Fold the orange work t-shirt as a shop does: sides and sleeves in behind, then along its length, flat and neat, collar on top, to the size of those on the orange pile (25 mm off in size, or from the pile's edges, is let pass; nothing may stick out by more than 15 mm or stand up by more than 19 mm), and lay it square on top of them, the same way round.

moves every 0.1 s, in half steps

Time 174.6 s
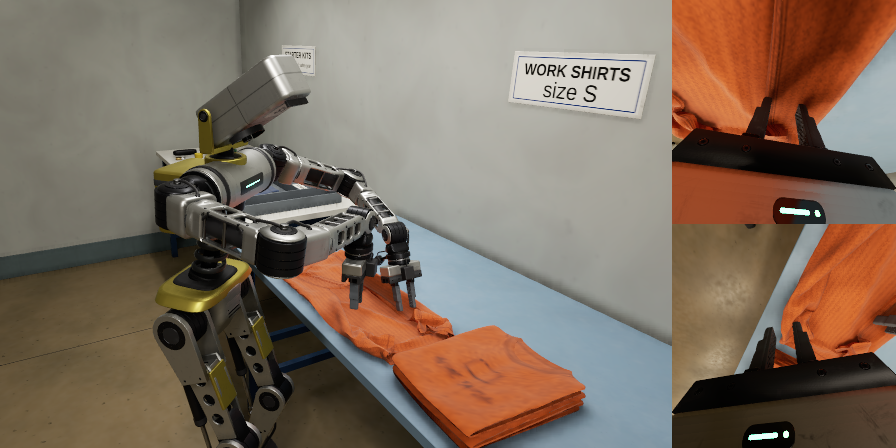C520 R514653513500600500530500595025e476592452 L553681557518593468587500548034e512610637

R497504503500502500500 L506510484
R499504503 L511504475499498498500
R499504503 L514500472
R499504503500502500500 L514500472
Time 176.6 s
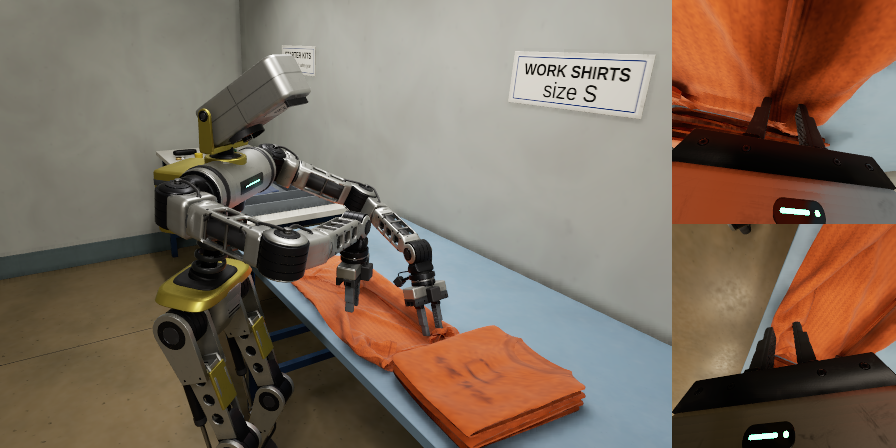C520 R512657516500600500536500593025e477595453 L567683528521591465586500550034e519615608

R499504503500502500500 L512500473
R499504503 L514500472
R497504503500502500500 L514500472
L514500472499500498500
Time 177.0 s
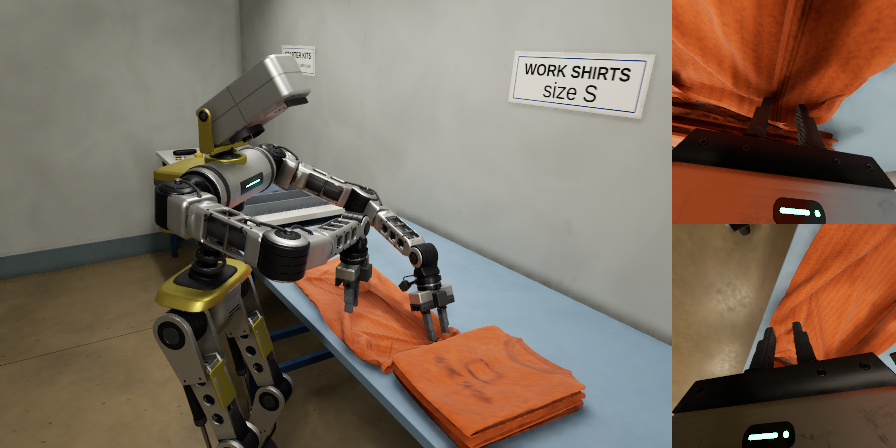C520 R511658517500600500538500593025e477595454 L570682522521591464586500550034e520615601

R499504503 L512500473
R499504503500502500500 L513498475
R499504503 L513484485502504499500
R497502503 L513468499506510499500
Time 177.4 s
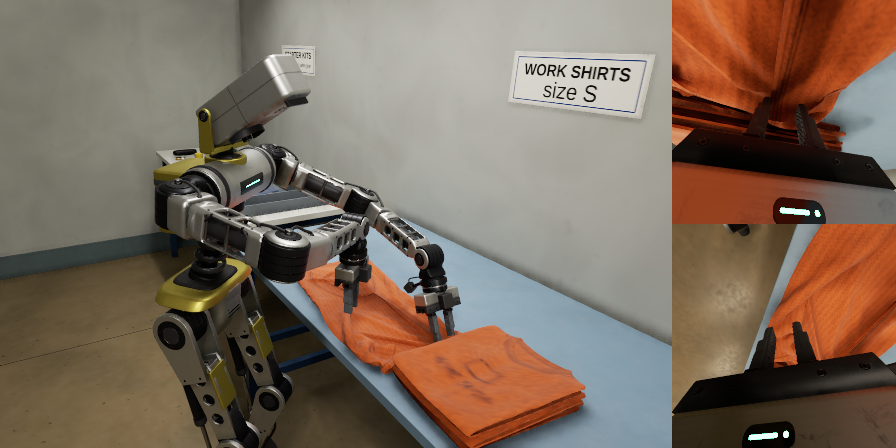C520 R511659517500600500539500592025e477596454 L573680518521591465588499548034e519615594

R497502503500502500500 L510454509508516499500
R499502503 L508450514511518500500
R499502503 L509450526511520500500e514464511
R499502503 L507454536513522501500
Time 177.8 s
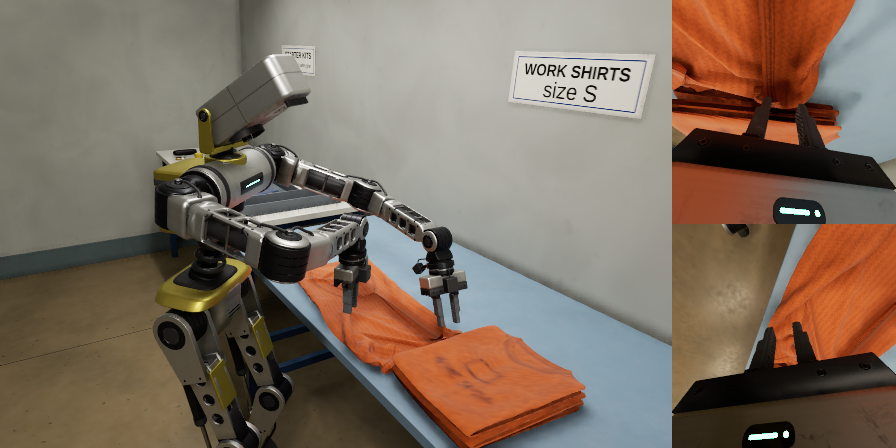C520 R511659518500600500539500592025e477596455 L575669522516594470594495535034e522608595

R499504503500502500500 L504456549515522500500
L497460554513522501500
R498502501 L495466563513522501500
R499502503 L495468568513522501500
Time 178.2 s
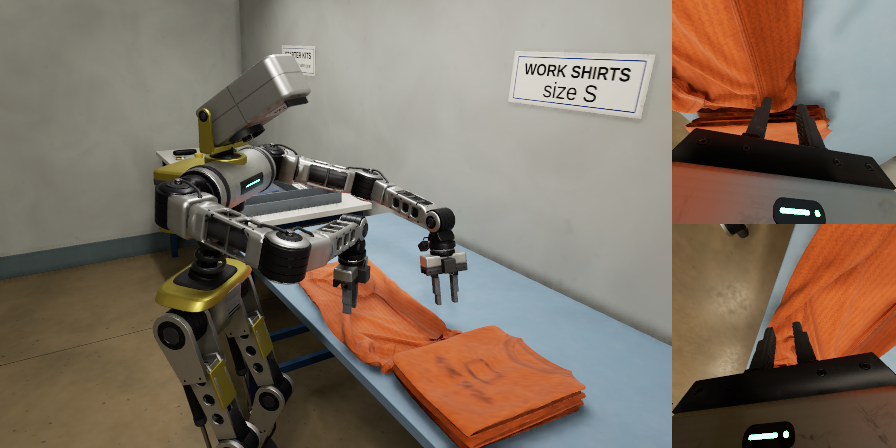C520 R510660518500600500540500592025e477596455 L575661535512597477598492518034e524602603

R499502503500502500500 L494472566513520501500
L493478562512520501500
R498502501 L494482555509516500500
L496486545509512500500
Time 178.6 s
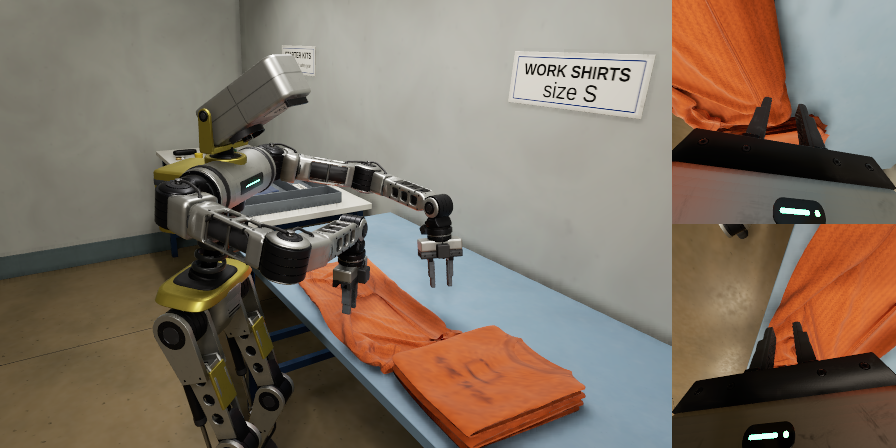C520 R510660519500600500541500591025e477597455 L573656548509598484600491504034e524599613

L496492526506508499500
R500500500
hold
hold
R505508511
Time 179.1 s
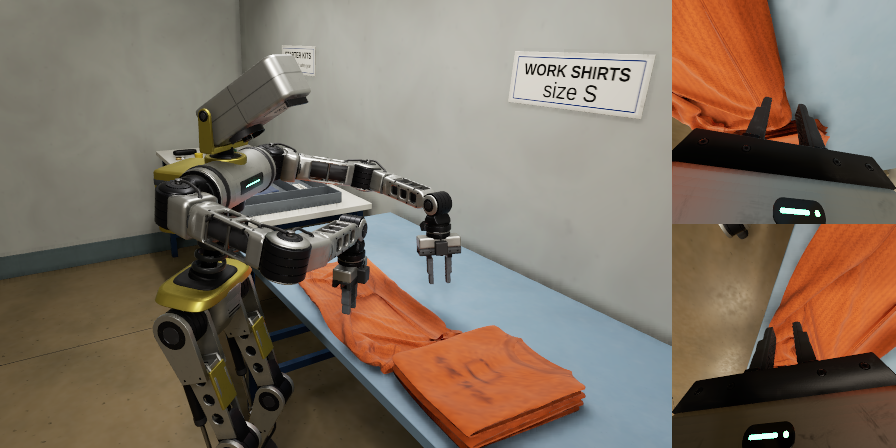C520 R510660519500600500541500591025e477597455 L573656550509598485600491501034e523598615

R509516520500502500500
R512524527
R516528530500502500500
R517532528
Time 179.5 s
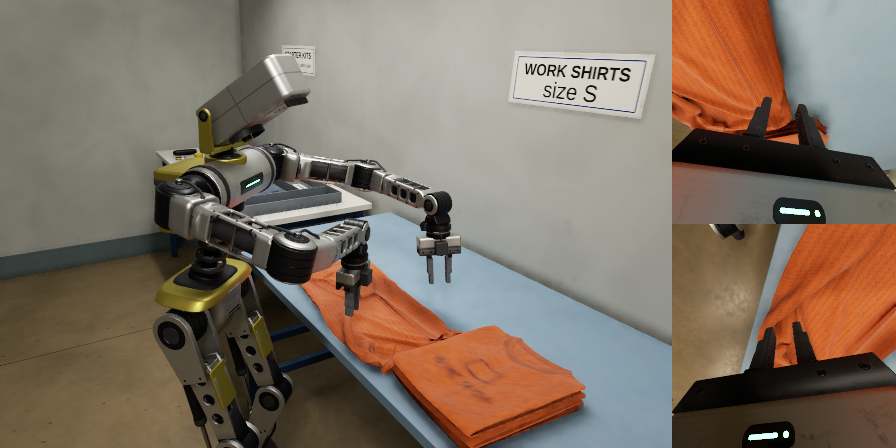C520 R513665524500600500542500591025e480600461 L573656550509598485600491501034e523598615

R516536526500502500500
R513542520
R512544512500502500500
R511544506
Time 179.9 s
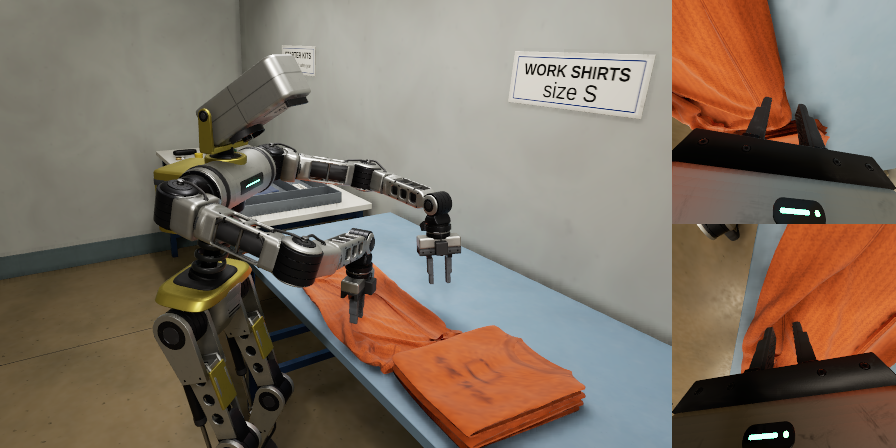C520 R516674529499600500543500590025e482604467 L573656550509598485600491501034e523598615

R512542501502502499500
R508538499
R507530497499502498500
R512518493
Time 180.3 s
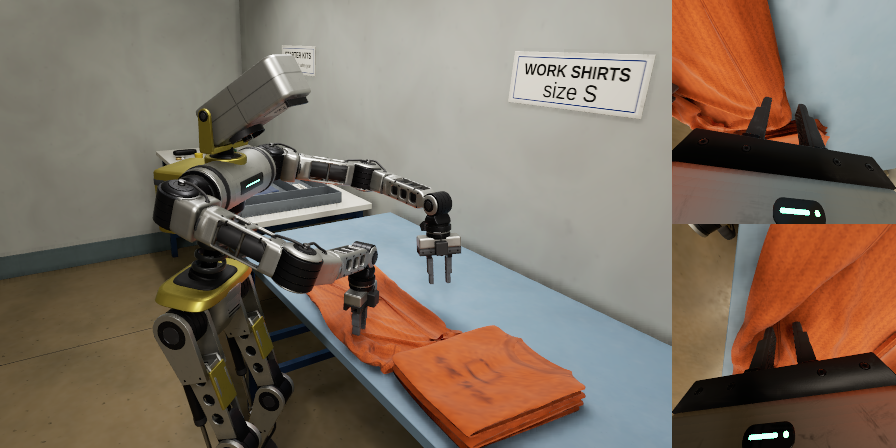C520 R518682529500600500544500590025e482609469 L573656550509598485600491501034e523598615

R521506488
R522500486
R522500486
R524500485
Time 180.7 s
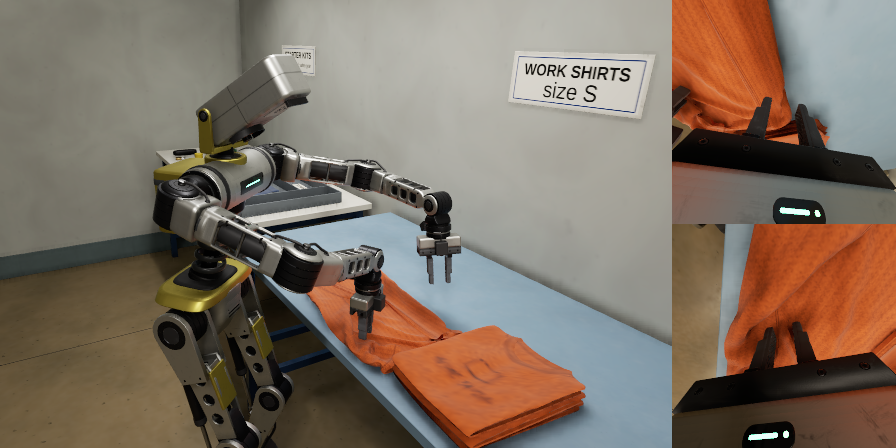C520 R522683526500600500545500589025e482609469 L573656550509598485600491501034e523598615

R525498487
R523498488
R523500488
R523500488
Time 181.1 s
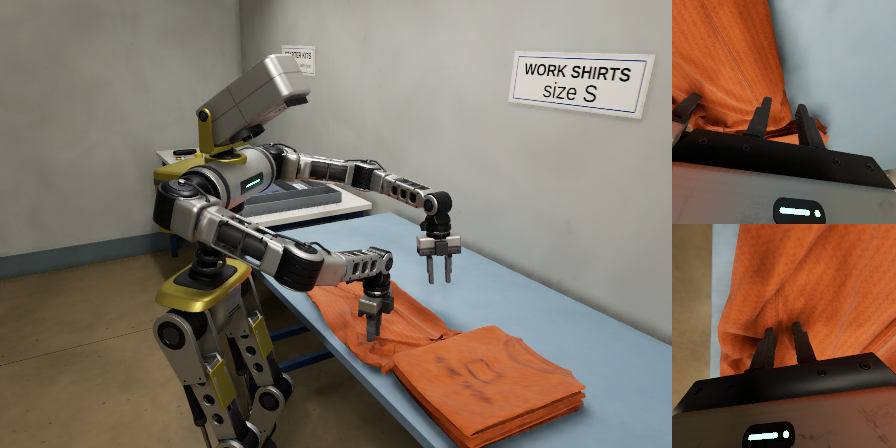C520 R527683523500600500545500589025e482608470 L573656550509598485600491501034e523598615

R523500488
R522500486
R524502485
R524502485
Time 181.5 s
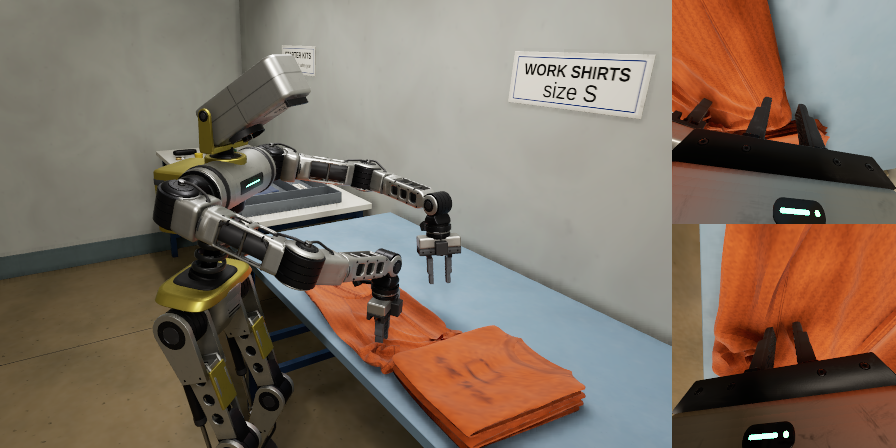C520 R533683520500600500545500589025e483608471 L573656550509598485600491501034e523598615

R523500488
R523500488
R523500488
R522500486
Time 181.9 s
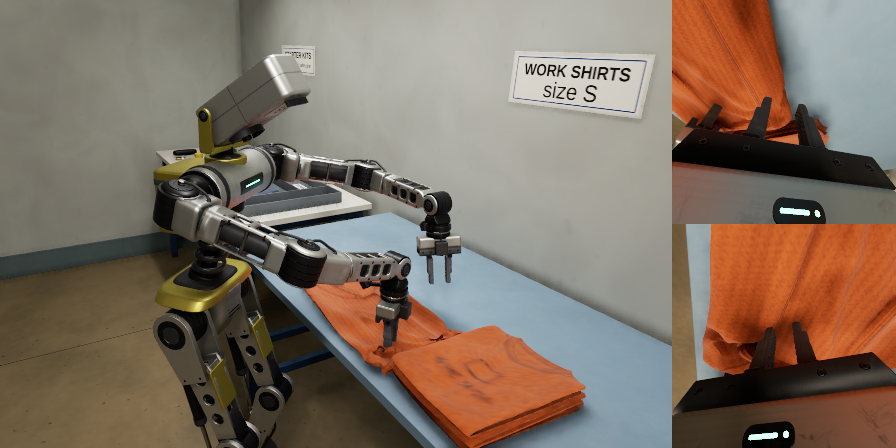C520 R538683517500600500545500589025e484608474 L573656550509598485600491501034e523598615

R522500486
R523500488
R523502488500500500500
R522502486
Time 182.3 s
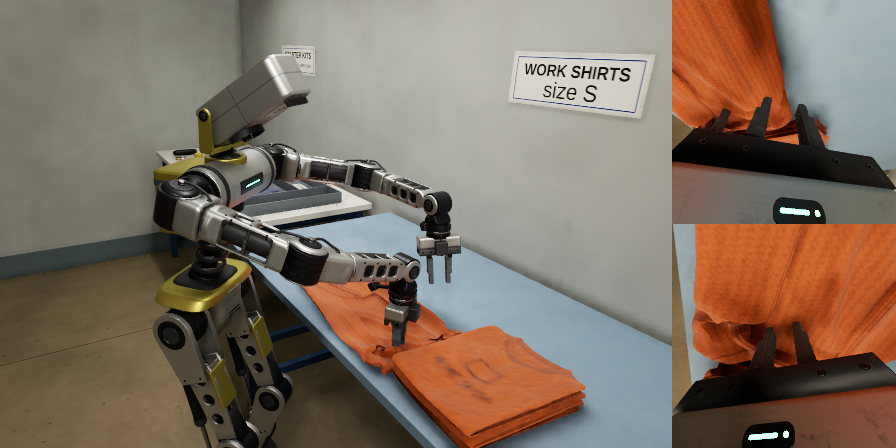C520 R543683514500600500545500589025e485608476 L573656550509598485600491501034e523598615

R524500485
R525500487
R523500488
R523500488
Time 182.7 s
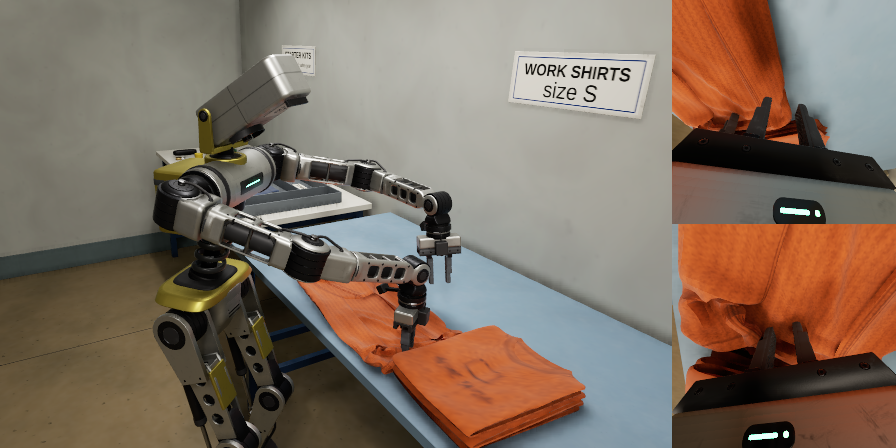C520 R548684511500600500545500589025e486608481 L573656550509598485600491501034e523598615

R520498487
R511484491500496500500
R500466496500494500500
R492454497500492500500
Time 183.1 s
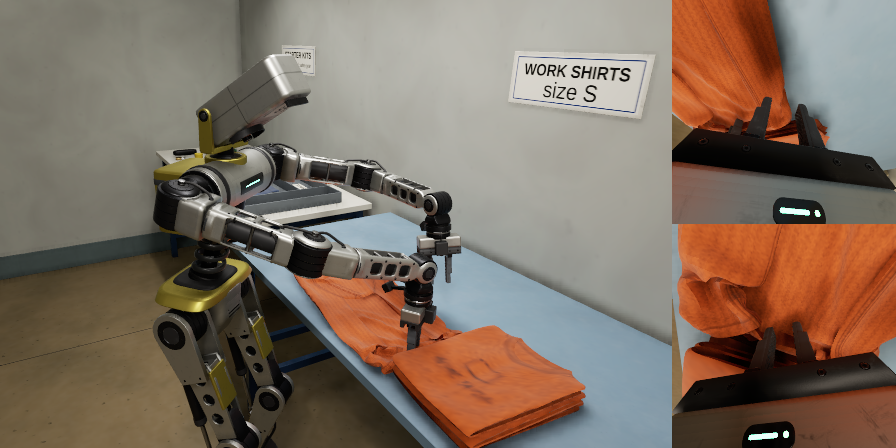C520 R550680509500600500543500590025e486606481 L573656550509598485600491501034e523598615

R485448496500490500500
R479446496500488500500
R470446496500486500500
R461446495500486500500
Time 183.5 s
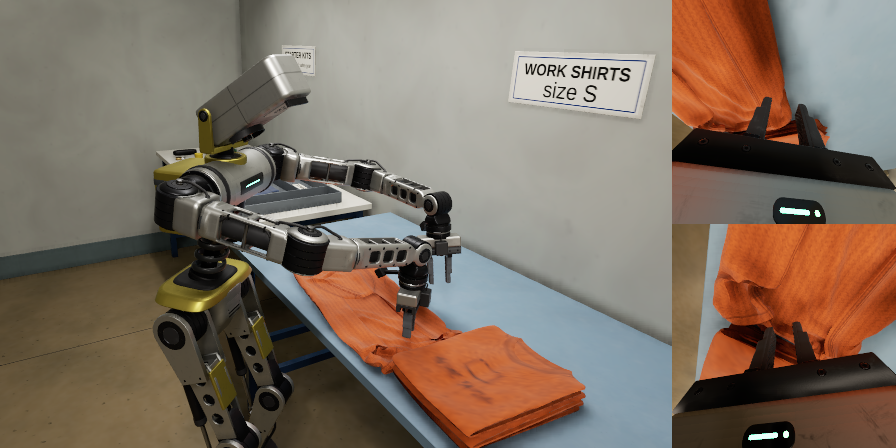C520 R545668508500600500534500594025e485600471 L573656550509598485600491501034e523598615

R454448494500488500500
R447454495501488502500
R444458496501486502500
R444462496501488502500
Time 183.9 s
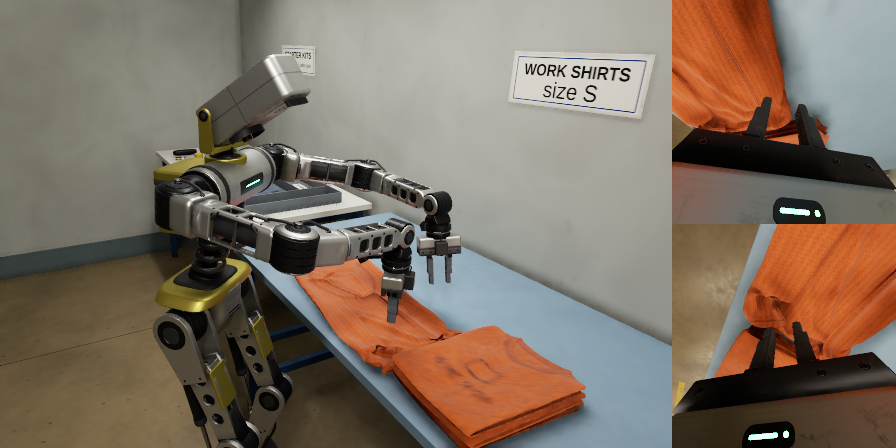C520 R534658507500600500525500597025e481594460 L573656550509598485600491501034e523598615

R448466497501488502500
R455472496499490503500
R462478497498492501500
R478486499500496500500
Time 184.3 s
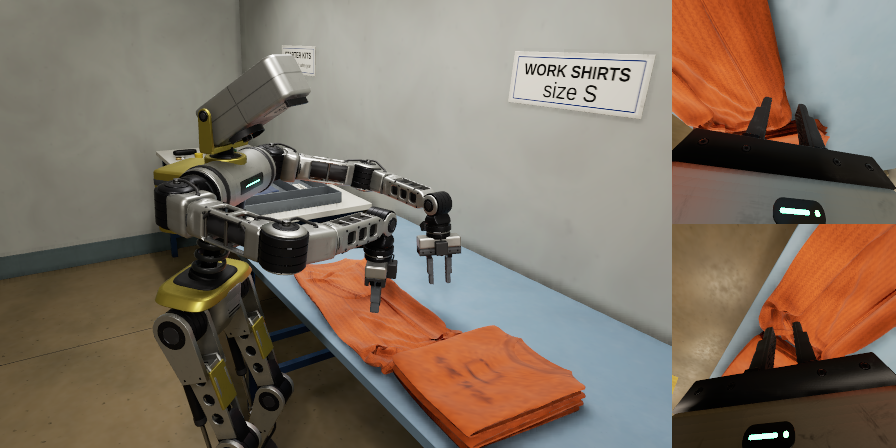C520 R524651507500600500517500599025e476591453 L573656550509598485600491501034e523598615

hold
hold
hold
hold
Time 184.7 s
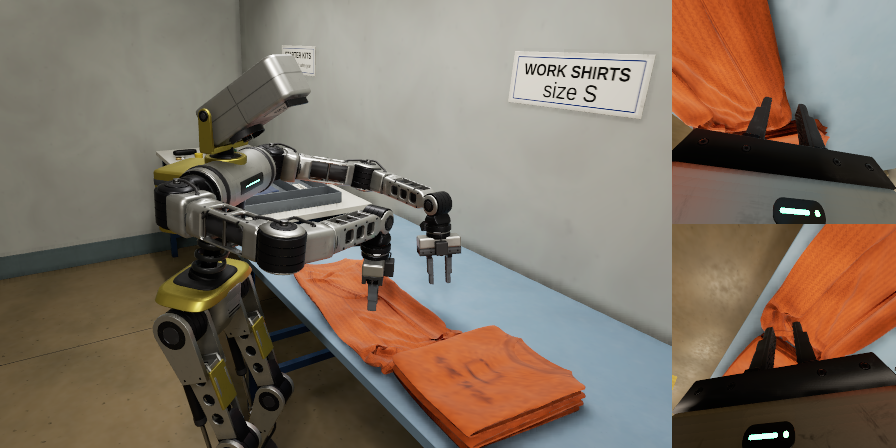C520 R523650506500600500517500599025e476591452 L573656550509598485600491501034e523598615

R499500498
L501500502 B500500502
R499500498 L500500504 B500500504
R499500498 L499500507500498500500 B500500505
R498500494500502500500 L501500506 B500500506
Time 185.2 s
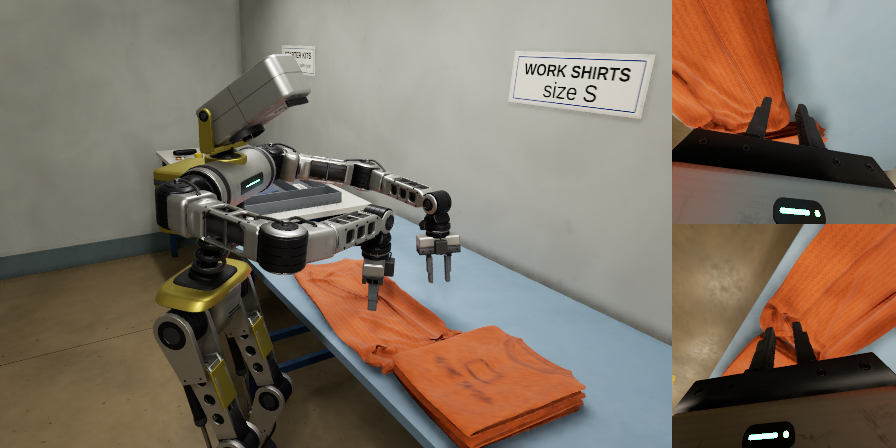C520 R524650507500600500516500599025e477591452 L573656552510598486600491503034e523598616

R497500493 L500500504 B500500507
R496500491500502500500 L500500504 B500500508
R495500489500504500500 L500500506e499494507 B500500510
R494500490500504500500 L500500506500498500500e499494507 B500500511
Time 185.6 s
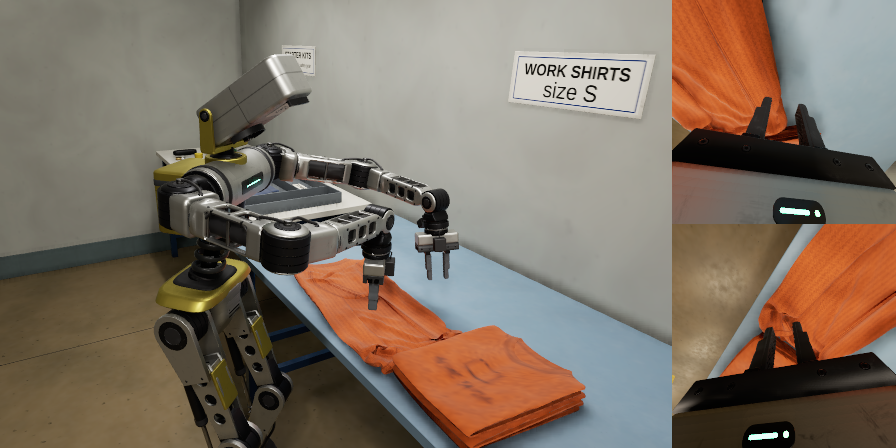C520 R524650507500600500516500599025e478591452 L573656557510598486599491506034e521598620

R493500488500504500500 L500500506e499494507 B500500512
R493500483500504500500 L498500507e500500504 B500500513
R494500483500504500500 L500500506e497500508 B500500514
R491500482500506500500 L500500506500498500500 B500500516
